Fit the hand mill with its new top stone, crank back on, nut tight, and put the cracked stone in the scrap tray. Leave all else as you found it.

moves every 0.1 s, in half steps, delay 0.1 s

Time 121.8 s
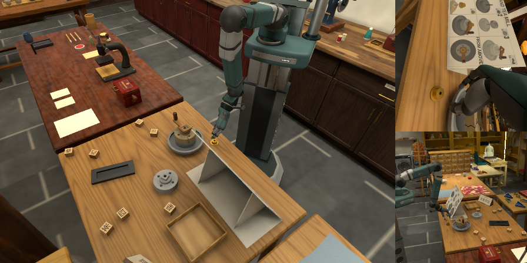C545 R517719472456589509480499402027t515518624i515575626m506544574e532584485

R482420505489516498500t500486500i500514500
R473446505481524496500
R469466507477528495500
R468476508477528495500
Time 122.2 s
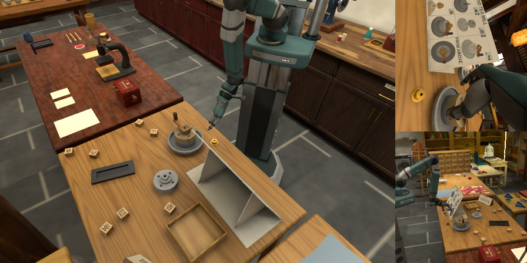C545 R513707473459591504466489407046t515505624i515589626m506544574e532573490

R464478510477528495500
R459478509477528495500
R456480509479528494500
R452482510481528491500
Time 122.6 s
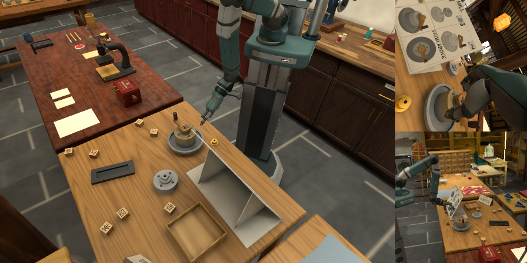C545 R505702474464593496447476419048t515504624i515589626m506544574e529571495

R449486510484528488500
R448488512485528484500
R448492512488528481500
R451494509491526481500
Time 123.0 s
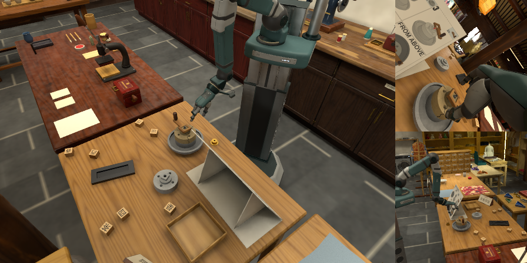C545 R495700476474596493429476434048t515504624i515589626m506544574e527568501

R458496507494522480500
R469498507497518483500
R482500505498510490500
R490500502498504496500
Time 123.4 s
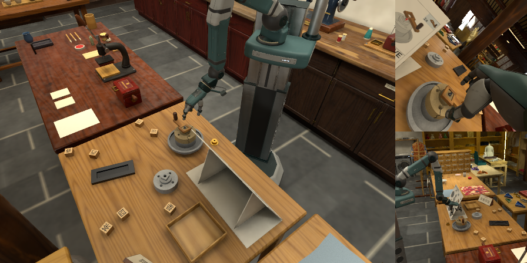C545 R489699477484598492419482444048t515504624i515589626m506544574e526565505

hold
R499500501500500500500
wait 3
Ri500501500m500500501
Rt500496500i501505500m499501511
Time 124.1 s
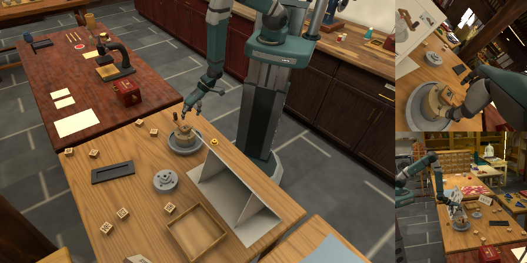C545 R488700477484598492418482445048t515504624i515589626m506544574e526565505

Rt500491500i504511500m498514535
Rt500487499i505511499m498537546
Rt500488498i505511498m499557536
Rm500542516
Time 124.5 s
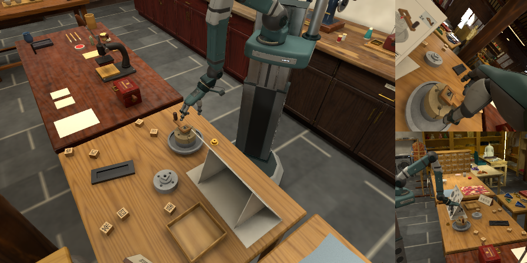C545 R488700477484598492418482445084t515491624i520602625m504578623e526565505

Rm500524502
Rt500499500m500512499
hold
Rm500504500
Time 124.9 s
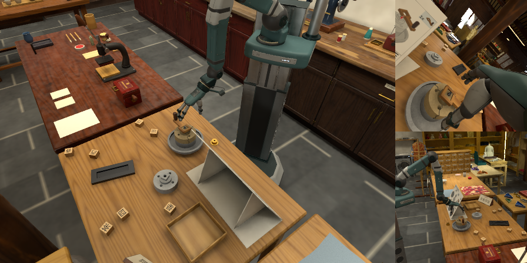C545 R488700477484598492418482445096t515488623i521606624m504605625e526565505

hold
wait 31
R499500499501500499500t501502501i500498501m500498500
R490508493503500494500t500517501i500483501m500488500
R478516488507500490500t500517501i500484501m500488500
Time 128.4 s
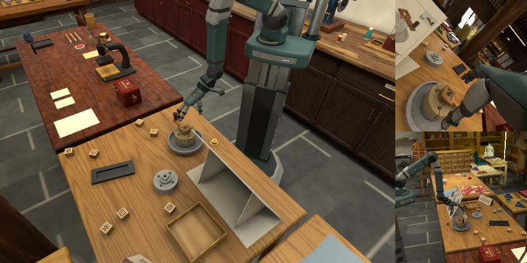C545 R487700476486599493418484445094t515493624i521601626m504602625e526565505

R470526483511500485500i500488500m500488500
R465532479512500484500i500496500m500488500
R471532481509500487500t500505500i500495500m500495500
R481530488507500490500m500495500
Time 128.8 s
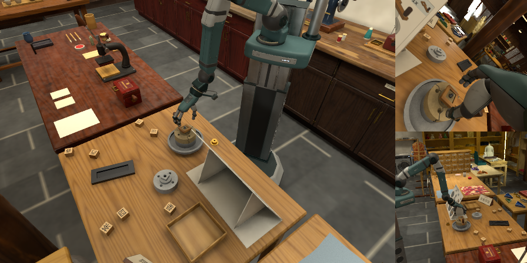C545 R481707473496600500417497444066t515506624i521587626m504587625e524569504

R491530495t500506500i500499500m500499500
R496530499501500499500t501510500i500496500m500497500
R500528500t500503500i500497500m500499500
R500524500t500497500i500499500m500499500
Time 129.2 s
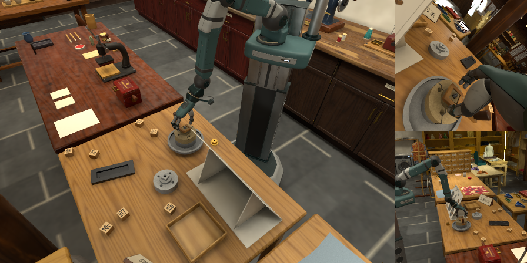C545 R480713472499600502417500444055t515514624i521583625m504585625e521575503

R500516500
hold
hold
Rt500506500i500494500m500494500
Rt500512500i500488500m500488500
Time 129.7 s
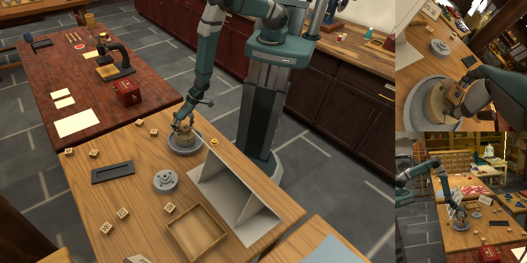C545 R480715472499600502417500444060t515510624i521584625m504585625e521577502

Rt500512500i500488500m500488500
Rt500499500i500499500m500499500
Rt501508499i500496499m500501499
Rt502519496i499490497m500497498
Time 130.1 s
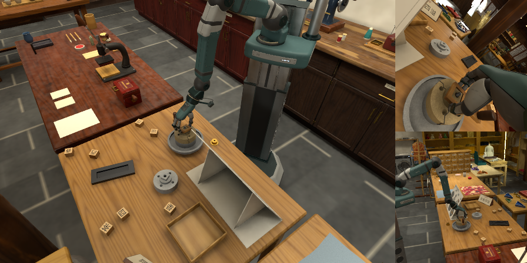C545 R480715472499600502417500444046t515516624i521576626m504577625e521577502

Rt502526494i499485497m500493498
R500500500t502524495
Rt502525494i500482496m500490498
hold
Rm500491498
R500498500
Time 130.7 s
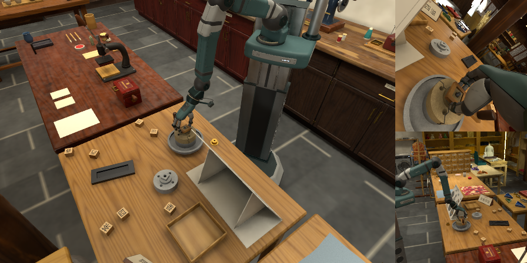C545 R480715472499600502417500444042t515518624i521575625m504576625e521577502

R500492500
R500482500
R500472500
R499464501
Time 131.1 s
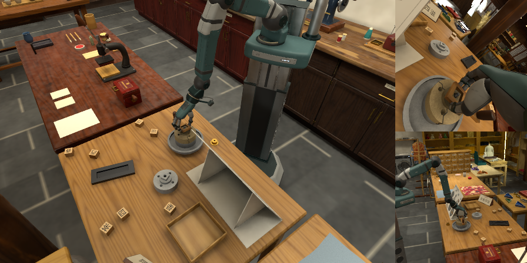C545 R480712472499600502417500444042t515518624i521575625m504576625e522574503

R491458519501502501500
R480460539503504503500
R466484564506508503500
R456512582507510504500
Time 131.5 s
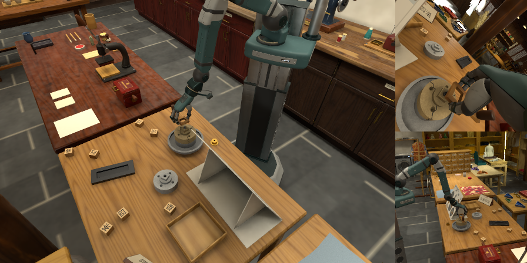C545 R476705480497600504416500446042t515518624i521575625m504576625e522568509

R451528591507512504500
R452532592507512504500
R454538591507510504500
R458550584507508504500
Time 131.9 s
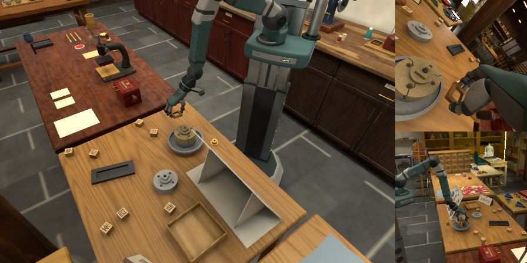C545 R467712498495599509412500453042t515518624i521575625m504576625e514574518

R466572564506506503500
R479588540504504501500
R491592522501502501500
R497582509
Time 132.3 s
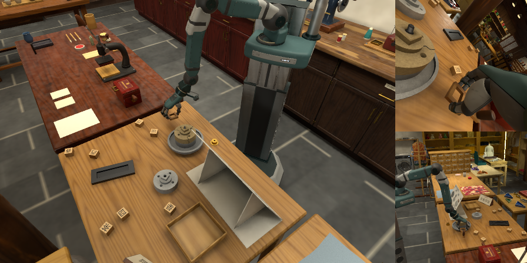C545 R462728507495599512410501456042t515518624i521575625m504576625e507589522

R500560503
R500538500
R500524500
R501520501t501520496i499487498m500494499
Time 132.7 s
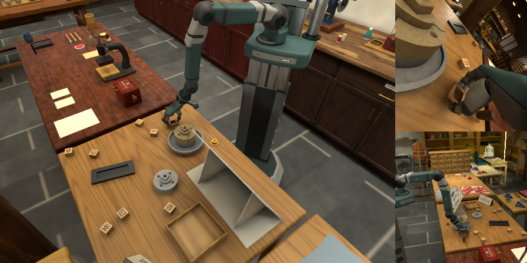C545 R462738507495599512410500456042t515518624i521575625m504576625e505599522

R500512500t500507499i500495499m500498499
R500504500t500499500i500501500m500501500
Rt500497500i500503500m500503500
Rt500496500i500505500m500505500
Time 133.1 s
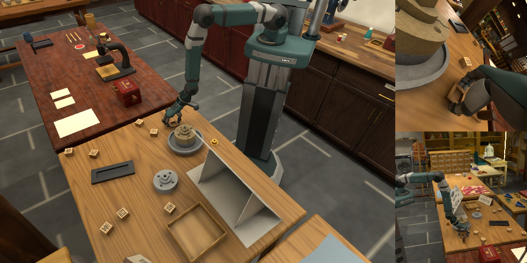C545 R462739507494599512410500456046t515515624i521576625m504577625e505600522

Rt500490500i500512500m500511500
Ri500513500m500507500
Rt500495500i500512500
Ri500507500
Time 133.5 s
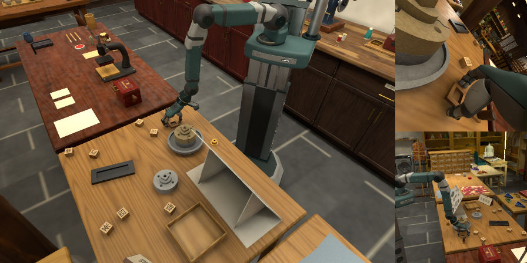C545 R462740507494599512410500456066t515507624i521589625m504586625e505600521

hold
Ri500501500
Ri500496500
Ri500495500
Ri500495500
Ri500496500
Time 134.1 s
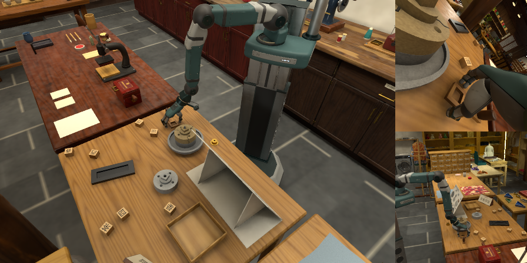C545 R462740507494599512410500456065t515507624i521588625m504586625e505600521

R500496500
R500478500
R500452500
R501424501
R501402499499500501500
